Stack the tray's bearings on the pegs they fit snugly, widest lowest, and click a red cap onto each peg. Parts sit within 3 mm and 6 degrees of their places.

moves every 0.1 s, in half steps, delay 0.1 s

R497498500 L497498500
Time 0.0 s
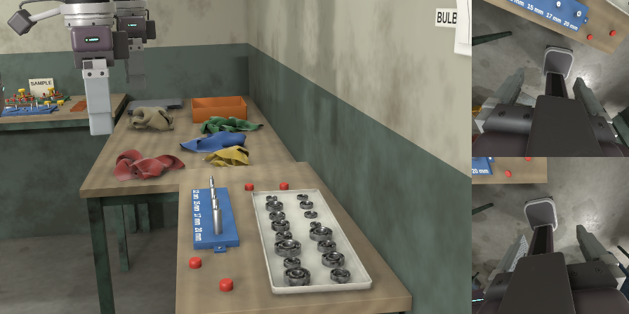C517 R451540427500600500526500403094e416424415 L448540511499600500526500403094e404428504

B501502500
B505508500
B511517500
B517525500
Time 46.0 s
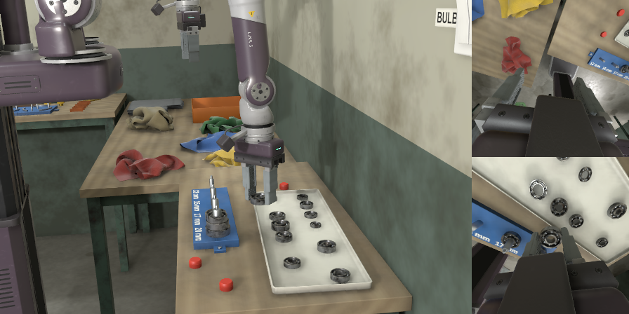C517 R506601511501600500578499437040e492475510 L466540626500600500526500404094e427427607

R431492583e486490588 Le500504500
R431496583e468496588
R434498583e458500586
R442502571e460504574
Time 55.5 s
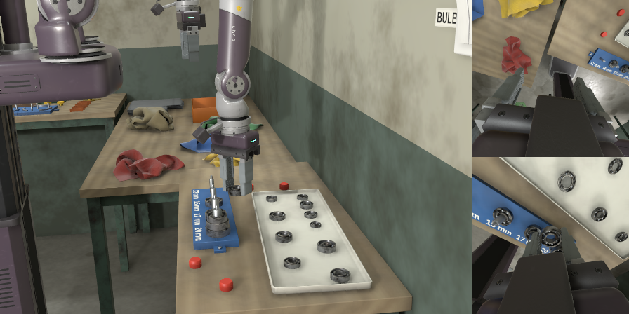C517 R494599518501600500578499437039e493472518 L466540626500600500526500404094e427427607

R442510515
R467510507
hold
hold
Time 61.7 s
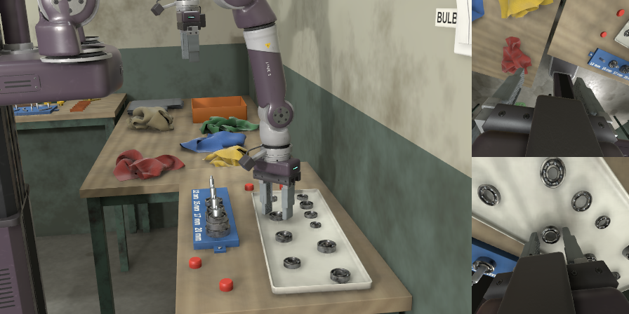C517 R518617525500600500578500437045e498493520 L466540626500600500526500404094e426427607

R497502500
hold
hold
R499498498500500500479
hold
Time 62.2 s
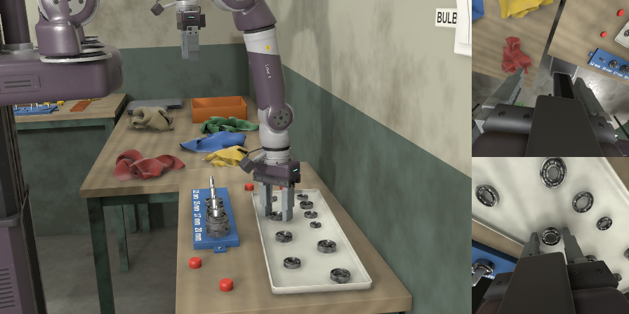C517 R518618525500600500578500437045e498494520 L466540626500600500526500404094e426427607

hold
hold
R497494500
R490476495
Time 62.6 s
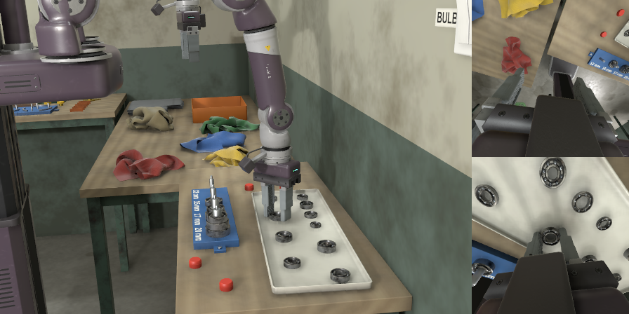C517 R518618525500600500578500437035e498494520 L466540626500600500526500404094e427427607

R481456487
R460442471
R438438456500500500500
R426442447
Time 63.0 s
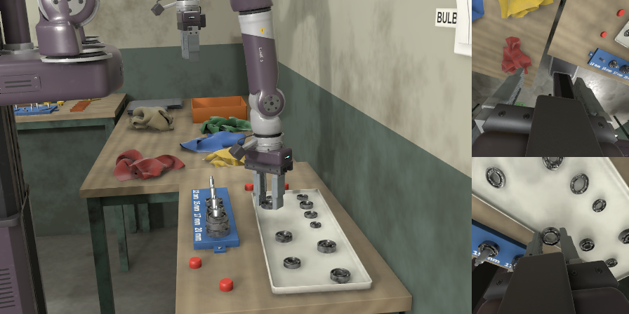C517 R512608520501600500578500437035e497484518 L466540626500600500526500404094e426427607

R421450444
R418460441
R418472441
R430492449
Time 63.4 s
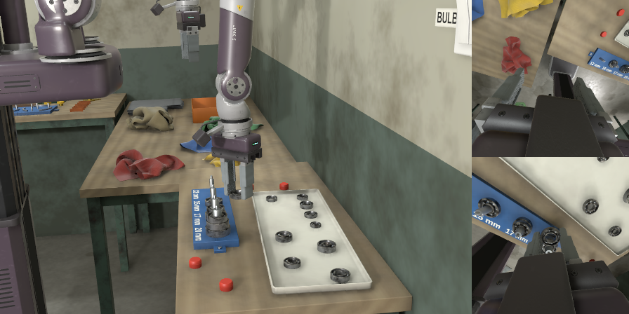C517 R495598508501600500578500437035e493471509 L466540626500600500526500404094e427427607

R448508463
R473508481
R490502495
R497500500
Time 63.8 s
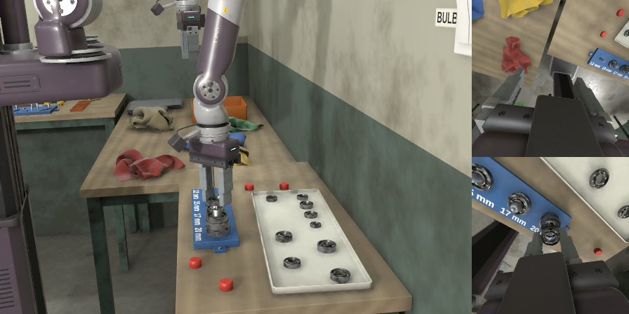C517 R486599501500600500578500437035e492472502 L466540626500600500526500404094e427427607

hold
R497500500
R496510498
R496520498
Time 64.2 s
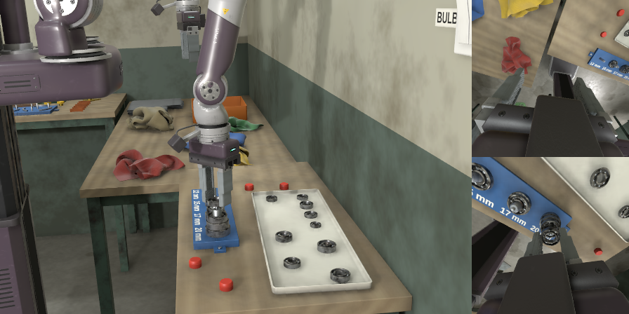C517 R486599501500600500578500437035e492472502 L466540626500600500526500404094e427427607

R497522500
R500520500
R498520501
R497524500
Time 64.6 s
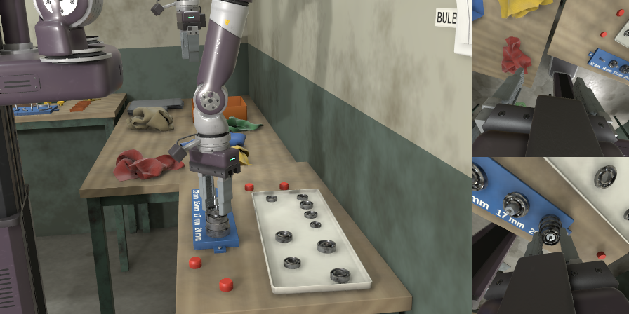C517 R485603501500600500578500437035e494477502 L466540626500600500526500404094e427427607

R499524498
hold
R499508498
R499502498
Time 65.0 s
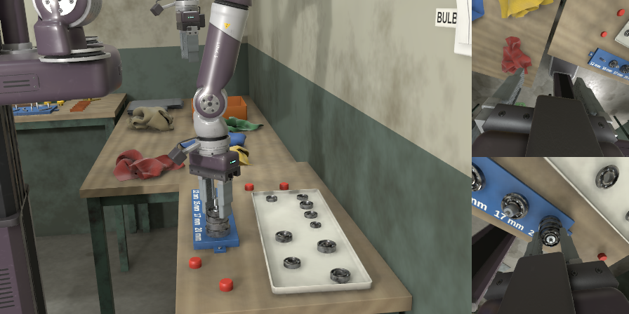C517 R485605501500600500578500437035e494479502 L466540626500600500526500404094e427427607

hold
R499500498
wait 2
R499500498500500500510
R499500498500500500506
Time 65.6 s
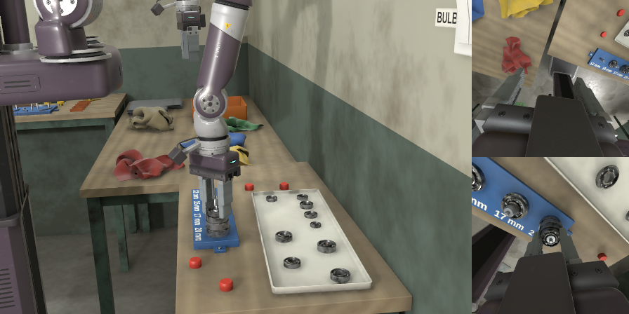C517 R485605501500600500578500437035e494479502 L466540626500600500526500404094e427427607

hold
hold
R498492501
R498478501
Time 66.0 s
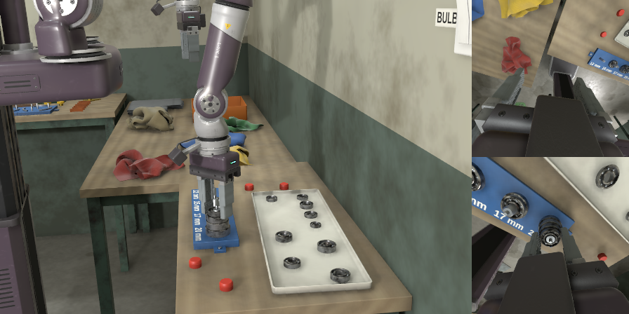C517 R485605501500600500578500437041e494479502 L466540626500600500526500404094e427427607

R497476500
hold
R497496500
hold
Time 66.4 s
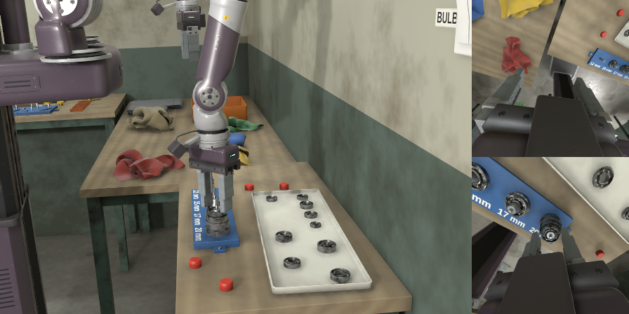C517 R485602501500600500578500437041e493475502 L466540626500600500526500404094e427427607

hold
R500500500500500500483
hold
R497498500
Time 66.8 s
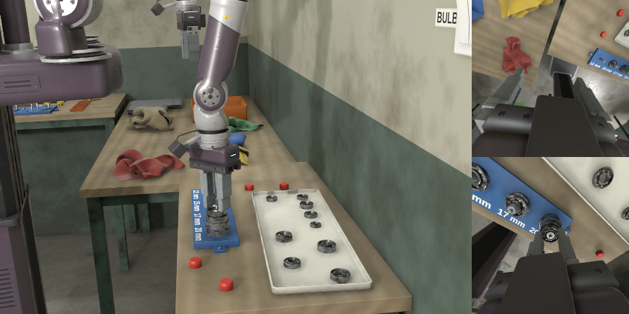C517 R486602501500600500578500437024e493475502 L466540626500600500526500404094e427427607

hold
R497504500
R497512500
R499516498
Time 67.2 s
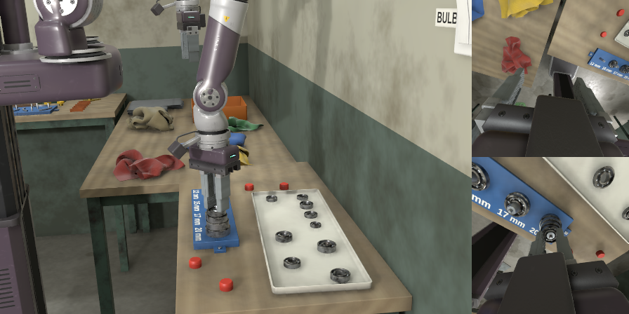C517 R485602501500600500578500437024e493475502 L466540626500600500526500404094e427427607

R500520500
R500522500
R499520498
R499516498
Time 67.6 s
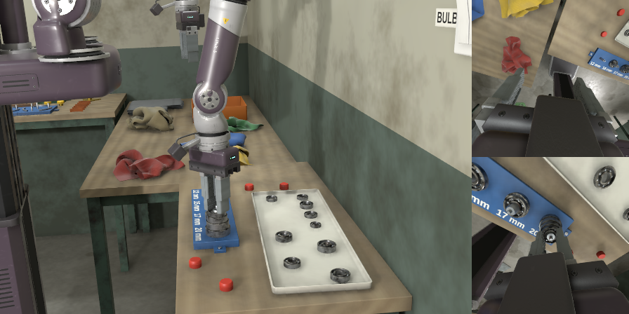C517 R485603501500600500578499437024e494477502 L465540626500600500526500404094e427427607

R499506498
R499502498
hold
hold
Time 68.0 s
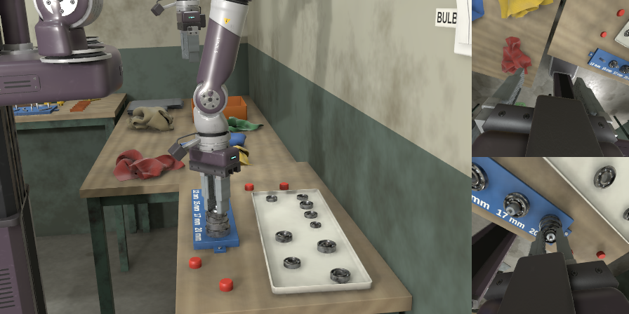C517 R485603501500600500578500437023e493476502 L466540626500600500526500404094e427428607

R520472493500500500521
R544446484
R569464475
R587496470
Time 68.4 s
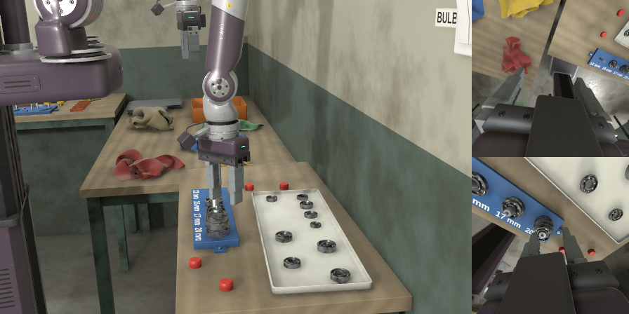C517 R492596499500600500578500437045e492470500 L466540626500600500526500404094e427427607

R596514468
R596522468
R593526467
R592530469
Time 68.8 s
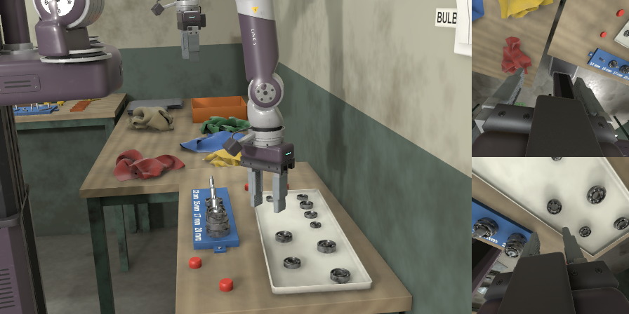C517 R514600492499600500578501437045e495474495 L466540626500600500526500404094e427427607

R590536470
R587538470
R571538476
R551534483
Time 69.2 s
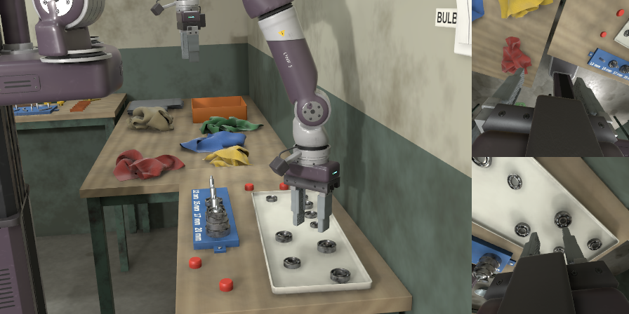C517 R533608485499600500578501437045e500488491 L466540626500600500526500404094e426427607

R528518492
R509504498
R498498501
hold
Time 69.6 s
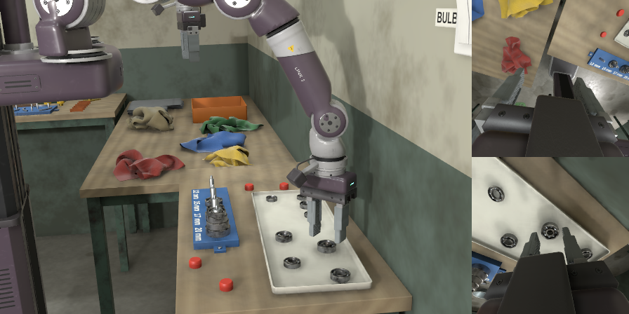C517 R539612483500600500578500437045e501497490 L466540626500600500526500404094e426427607

hold
hold
R498514501
R497526500
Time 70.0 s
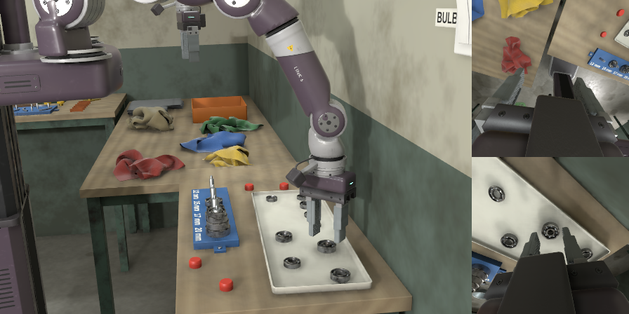C517 R539612484500600500578500437045e501497490 L466540626500600500526500404094e426427607

R497524500
R497516500
R498508501
hold
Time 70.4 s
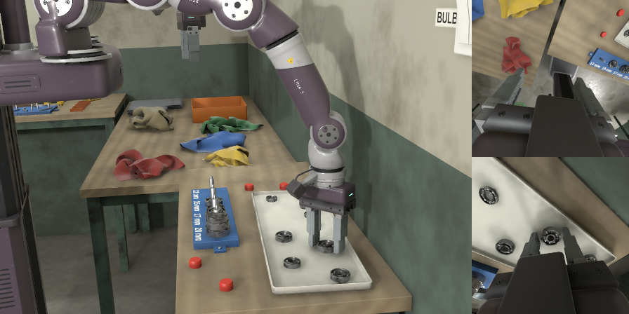C517 R539618483500600500578500437045e500502490 L466540626500600500526500404094e426427607

hold
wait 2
R499498498500500500479
hold
hold
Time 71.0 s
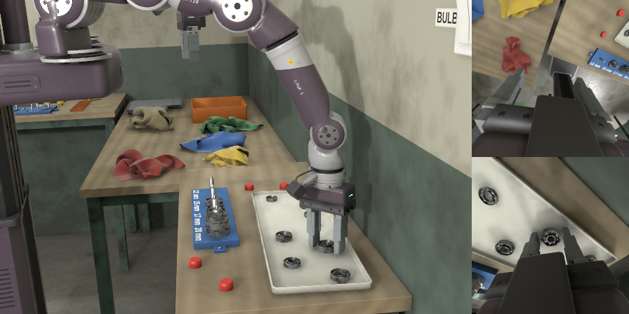C517 R539618483500600500578500437039e500502490 L466540626500600500526500404094e426427607

hold
R497494503
R491480511
R481466524
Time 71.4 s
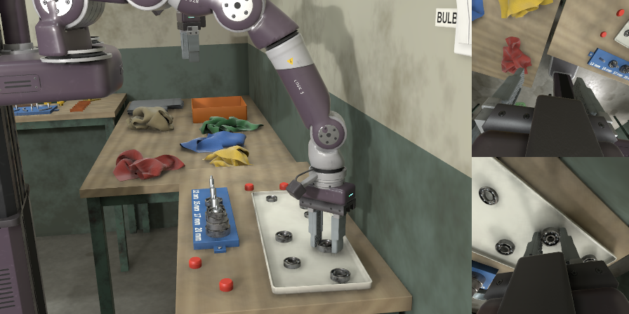C517 R538617484500600500578500437036e500502490 L466540626500600500526500404094e426427607

R462464548
R447468567
R440474575
R440478578
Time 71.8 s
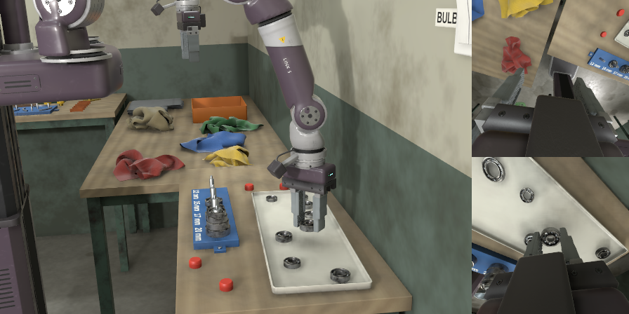C517 R530610495501600499578499437036e500491496 L466540626500600500526500404094e426427607

R440480578
R440482578
R439484579
R437484577
